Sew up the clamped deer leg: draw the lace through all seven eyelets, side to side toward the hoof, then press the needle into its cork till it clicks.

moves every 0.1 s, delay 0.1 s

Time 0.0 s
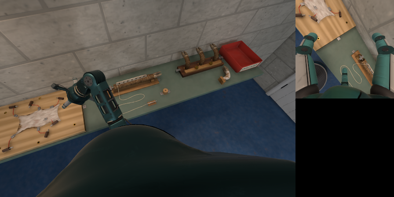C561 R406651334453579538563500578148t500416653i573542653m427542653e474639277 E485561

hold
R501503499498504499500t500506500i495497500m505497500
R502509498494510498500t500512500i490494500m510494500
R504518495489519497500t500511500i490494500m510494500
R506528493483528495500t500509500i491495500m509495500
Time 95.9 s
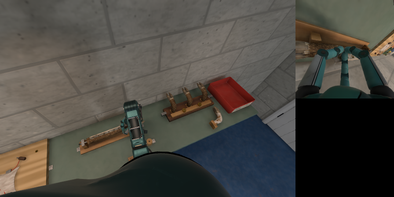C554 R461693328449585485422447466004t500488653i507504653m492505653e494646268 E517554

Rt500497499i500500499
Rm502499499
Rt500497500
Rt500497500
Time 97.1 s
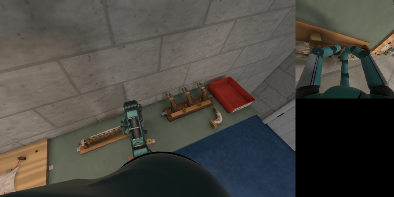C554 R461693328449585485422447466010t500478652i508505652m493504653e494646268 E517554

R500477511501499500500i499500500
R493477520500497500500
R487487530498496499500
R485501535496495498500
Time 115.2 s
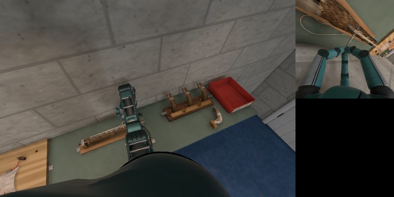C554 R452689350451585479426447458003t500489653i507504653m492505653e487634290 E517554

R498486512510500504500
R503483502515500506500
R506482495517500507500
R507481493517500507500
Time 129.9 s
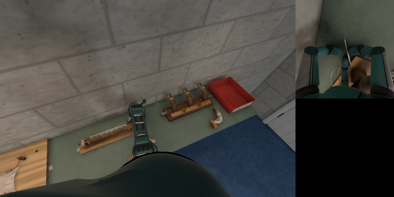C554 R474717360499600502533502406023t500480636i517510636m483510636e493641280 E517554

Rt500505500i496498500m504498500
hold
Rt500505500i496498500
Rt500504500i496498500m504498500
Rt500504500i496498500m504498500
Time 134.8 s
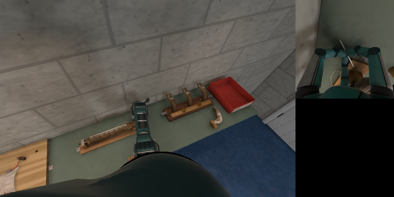C554 R480715363500600501529501404001t500495638i511507636m493504639e495640282 E517554

R513500504500503500500
R514500504500503500500
R513500504500502500500
R513500504499503499500
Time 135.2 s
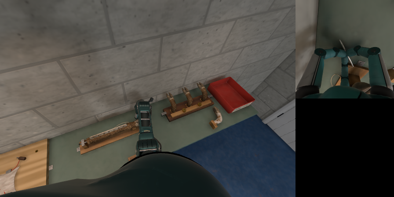C554 R486715365499600501524501403001t500495638i511507636m493504639e496639284 E517554

R513500503499503499500
R513499503500503500500
R512500502500503500500
R512500503500503500500
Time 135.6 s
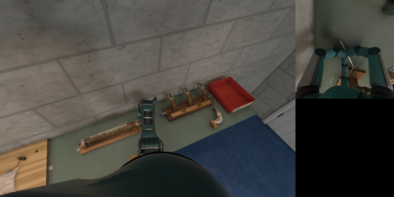C554 R491715366500600500520500402001t500495638i511507636m493504639e498638286 E517554

R512500502500503500500
R513500502500503500500
R511501502500503500500
R509502503
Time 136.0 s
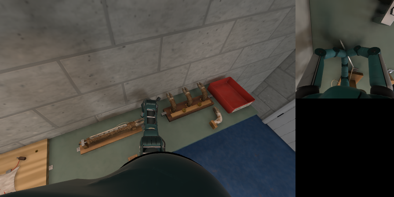C554 R496716367500600500516500401001t500495638i511507636m493504639e500638287 E517554

R507504502
R504504501
R502503500
hold
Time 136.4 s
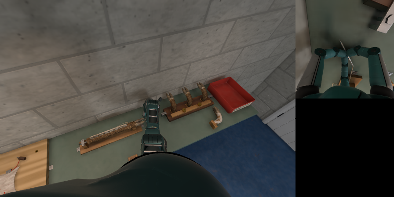C554 R498717368500600500515500401001t500495638i511507636m493504639e501637289 E517554

Rm508495494
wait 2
Rt500503498i498499499m504497497
Rt500500501i499500500m501500500
Rt500499500i501500500m499500500
Rt500498500i502501500m499501500
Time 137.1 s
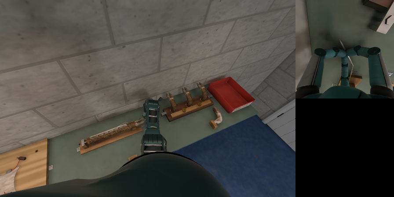C554 R499717368500600500515500401002t500495639i512507636m492505639e501637289 E517554

Rt500498499m498501499
Rt500497500i503502500m497502500
Rt500490499i507504500m493504499
Rt500488499i508505500m491505498
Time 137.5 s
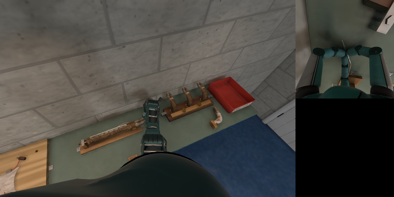C554 R499717368500600500515500401008t500491638i514508636m490506638e501637289 E517554

Rt500491498i505503500
Rt500497499i501501500m498501499
Ri498499500
Ri497498500
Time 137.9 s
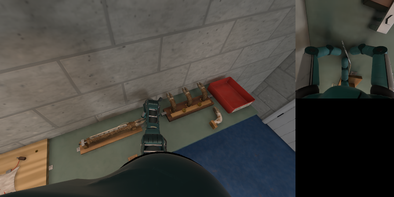C554 R499717368500600500515500401025t500481637i520512636m483510637e501637289 E517554

Ri496498500
hold
hold
hold
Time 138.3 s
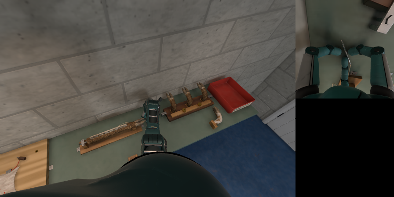C554 R499717368500600500515500401021t500481637i516509636m484509636e501637289 E517554

hold
hold
hold
hold
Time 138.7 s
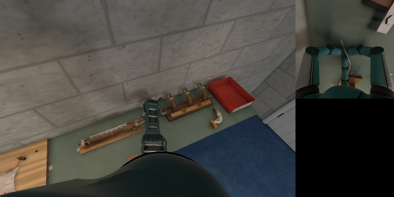C554 R499717368500600500515500401021t500481637i516509636m484509636e501637289 E517554

hold
hold
hold
hold
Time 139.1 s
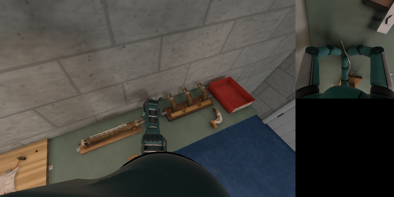C554 R499717368500600500515500401021t500481637i516509636m484509636e501637289 E517554

hold
hold
hold
R501496500500498500500
R502492500500494500500
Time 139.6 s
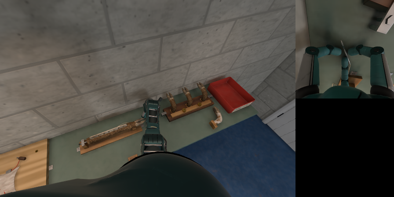C554 R499717368500600500515500401021t500481637i516509636m484509636e501637289 E517554

R504492498500486500500
R505496497500477500500
R506498497500472500500
R505497497500470500500
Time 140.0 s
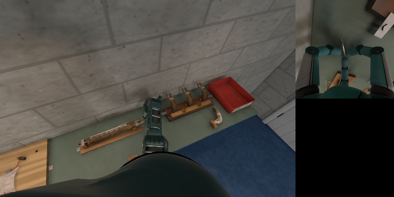C554 R500714367500600500539500408021t500481637i516509636m484509636e504637289 E517554

R502498495500470500500
R499498494500471500500
R493500492500476500500
R489501491500481501500
